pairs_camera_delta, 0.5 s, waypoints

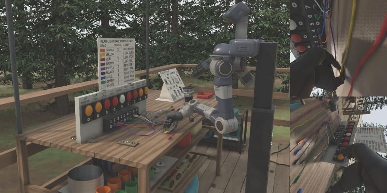R 407 -169 2154, -63 62 46, -46 18 -87, 96, tips 15 -12 123, 21 106 124, 4 106 125, -13 107 122, -28 104 102. L 133 211 1678, -39 74 -55, 87 10 -48, 2, tips 15 -34 123, 16 -60 124, 7 -43 69, -10 -40 62, -21 -40 56. Base. Camera 556, 0 -98 -20

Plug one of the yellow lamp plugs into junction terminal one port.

R: position x=+0 y=+0 z=+0 rotation rx=+0.1 ry=+0.0 rz=+0.0 thumb thumb_x=+0 thumb_y=+0 thumb_z=+0 index index_x=+0 index_y=+0 index_z=+0 ring ring_x=+0 ring_y=+0 ring_z=+0 | L: position x=-1 y=-21 z=-5 rotation rx=-0.1 ry=+0.5 rz=+0.0 grip=-2 thumb thumb_x=+0 thumb_y=-3 thumb_z=-1 index index_x=+0 index_y=+2 index_z=-1 middle middle_x=+0 middle_y=-1 middle_z=-4 ring ring_x=+0 ring_y=-1 ring_z=-3 little little_x=+0 little_y=-1 little_z=-3
